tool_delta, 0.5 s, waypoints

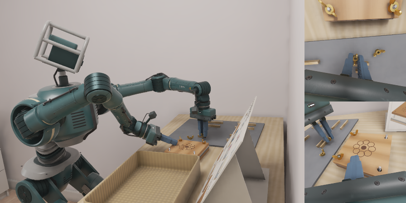R 55 445 1133, 89 46 0, 0 0 -100, 0. L 194 452 1230, -2 100 1, -70 -2 71, 13. Base. Camera 493, -2 22 97, 100 9 0

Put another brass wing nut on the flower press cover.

R481501507500493500500 L516490475500500490487 B500500500
